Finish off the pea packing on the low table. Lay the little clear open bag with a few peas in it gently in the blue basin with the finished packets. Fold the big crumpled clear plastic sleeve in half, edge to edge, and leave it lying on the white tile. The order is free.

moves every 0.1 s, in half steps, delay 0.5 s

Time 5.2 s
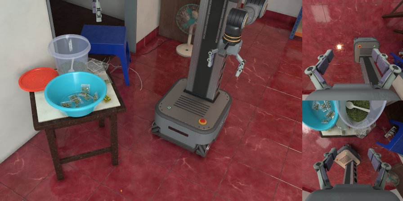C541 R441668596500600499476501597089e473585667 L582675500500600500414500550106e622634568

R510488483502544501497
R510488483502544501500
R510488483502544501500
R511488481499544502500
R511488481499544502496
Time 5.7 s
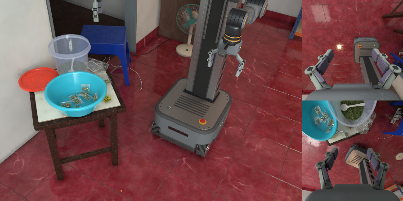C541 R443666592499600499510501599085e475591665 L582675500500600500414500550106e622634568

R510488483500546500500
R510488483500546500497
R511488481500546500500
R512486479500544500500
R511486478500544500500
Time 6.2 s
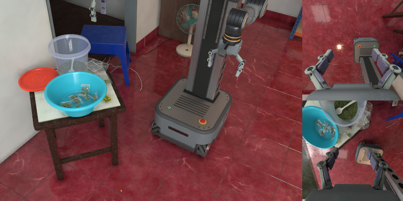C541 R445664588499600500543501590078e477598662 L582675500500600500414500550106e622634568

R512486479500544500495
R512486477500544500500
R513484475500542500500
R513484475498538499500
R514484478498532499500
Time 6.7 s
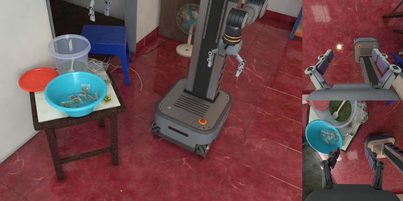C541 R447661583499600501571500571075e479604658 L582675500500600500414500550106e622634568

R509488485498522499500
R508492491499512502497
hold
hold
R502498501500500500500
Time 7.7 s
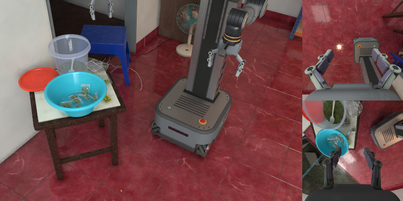C541 R450658577500600500591500541067e482610651 L582675500500600500414500550106e622634569

R505496503
hold
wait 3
L502502501
R502504501e500510496 L503506502e501508498
R502514501e500520496 L503516502e501518498
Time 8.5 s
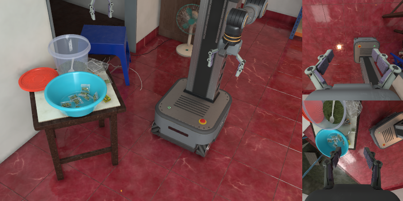C541 R450658577500600500591500541067e482610651 L582675500500600500414500550106e622634569

R503526502e501530498 L503526502e501528498
R503536502e501540498 L502536501e499538497
R502544501e501548498 L503546499e499546497
R502552501e502556497 L502554501e499552497
R503560499e506560494 L503562499e500554500
R503560499e506560494 L502560501e500552500
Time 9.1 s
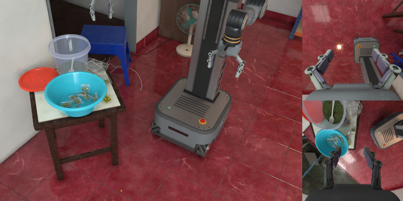C541 R450660577500600500591500541067e482613651 L582677500500600500414500550106e622636569

R502554501e505556496 L502554501e500550500
R502548501e501552498 L502550501e498550499
R503548502e501552498 L502548501e498550499
R503550502e501554498 L502550501e499550497
R502548501e501552498 L502548501e499550497
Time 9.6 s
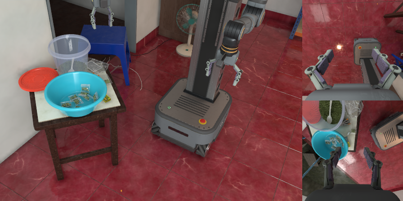C541 R450672577500600500591500541067e482624651 L582689500500600500414500550106e622647569

R502546501e499552497 L502548501e499550497
R502546501e499552497 L503548499e499550497
R502546501e499552497 L503548499e499550497
R502546501e499552497 L503548499e499550497
R503550499e502554497 L502550501e498550499
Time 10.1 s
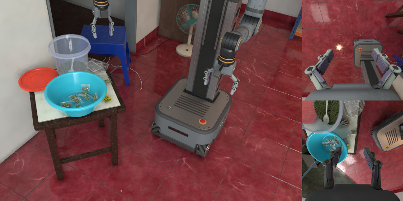C541 R450683577500600500591500541067e483633651 L582700500500600500414500550106e622656569

R503550499e502554497 L502550501e498550499
R503548502e501552498 L502550501e498550499
R502544501e498550499 L502548501e498550499
R502546501e499552497 L502548501e498550499
R502548501e499552497 L502548501e498550499
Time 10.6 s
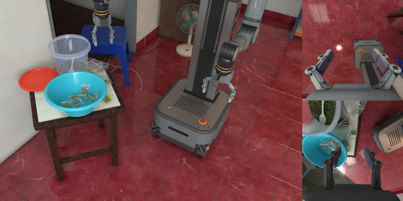C541 R450695577500600500591500541067e483646651 L582712500500600500414500550106e623669569

R502550501e501554498 L502550501e498550499
R502550501e501554498 L502550501e501552498
R502550501e501554498 L502550501e499552497
R502548501e499554497 L502550501e499552497
R502548501e501554498 L502550501e499552497
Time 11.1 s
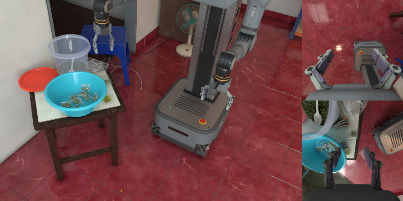C541 R450706577500600500591500541067e483657651 L582723500500600500414500550106e622680569

R502548501e501554498 L502550501e499552497
R502548501e501554498 L500550500e499552497
R502550501e501554498 L500550500e499552497
R502550501e501554498 L501550498e499552497
R502548501e499552497 L503548499e501552498
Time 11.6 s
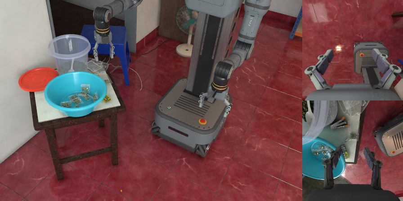C541 R450716577500600500591500541067e483666651 L582733500500600500414500550106e622689569

R502542501e498550499 L502542501e499552497
R502532501e496544500 L502534501e499548497
R502522501e496532500 L502526501e499536497
R502512501 Le499520497
hold
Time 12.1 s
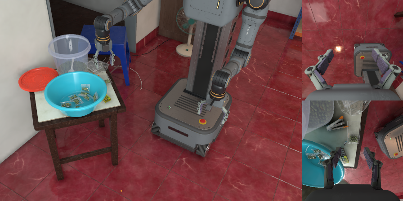C541 R450727577500600500591500541067e483678651 L582744500500600500414500550106e622701569

hold
hold
R500512507
R499526513
R497548524
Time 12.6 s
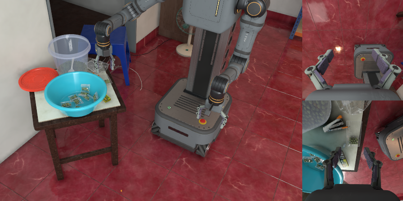C541 R450733577500600500591500541067e482686651 L582750500500600500414500550106e622710568

R496562530
R497570528500502500500
R496570521
R500558512
R501544505
R503524502
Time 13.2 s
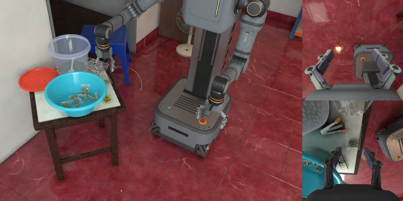C541 R449741580500600500591500541067e483686654 L582750500500600500414500550106e622710568

hold
hold
hold
hold
hold
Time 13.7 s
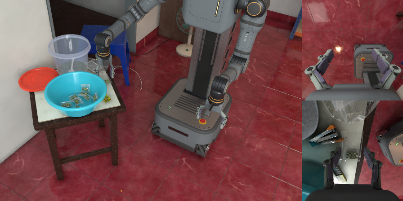C541 R449753583500600500592500540067e488690654 L582750500500600500414500550106e622710568

R500498500
R498498499
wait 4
R502500501
R502502501
R502504501
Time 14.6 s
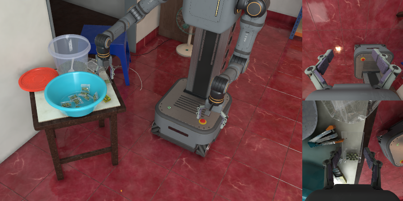C541 R448753583500600500592500540067e488690654 L582750500500600500414500550106e622710568

R502504501
R502504501
R502504501
R502506501
R502508501
R502498501
hold
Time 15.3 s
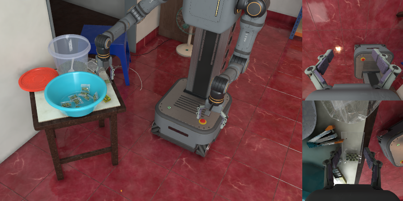C541 R448754583500600500592500540067e488691653 L582750500500600500414500550106e622710568

hold
hold
hold
hold
R502492501
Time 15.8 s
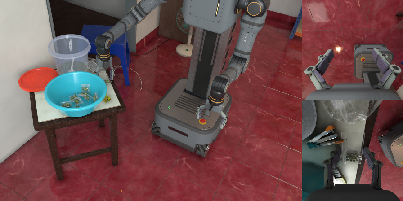C541 R448754583499600500592501540067e488691653 L582751500500600500414500550106e622710568

R502486501499500497490
R501486498
R502488497500500500480
R503492495
R504494493500500500490
R504494493
R505496496500500500490
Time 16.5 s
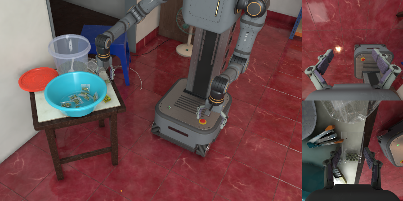C541 R448753583501600500592500540064e487690654 L582750500500600500414500550106e622710568

R505496496500500500490
R505496496499500502490
R503496495499500502490
R503496495
R502496497
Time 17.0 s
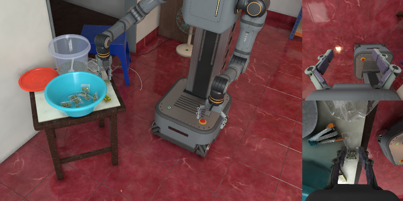C541 R449752582501600500592499540037e488691653 L582750500500600500414500550106e622710568

R502492497
R503482499
R502470501
R502450501
R501432503
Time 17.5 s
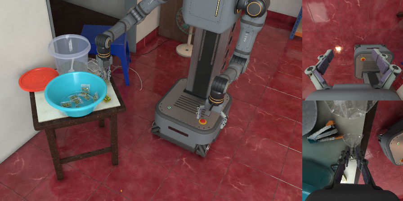C541 R449752581500600500592500540017e488692652 L582750500500600500414500550106e622710568

R502410501
R502398501
R502392501
R502394501
R502412501501500498500
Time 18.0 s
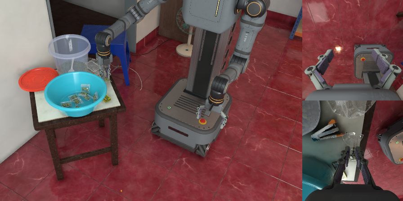C541 R450746580500600500592500540017e485688654 L582750500500600500414500550106e622710568

R501432503
R502460501
hold
R502494501
hold
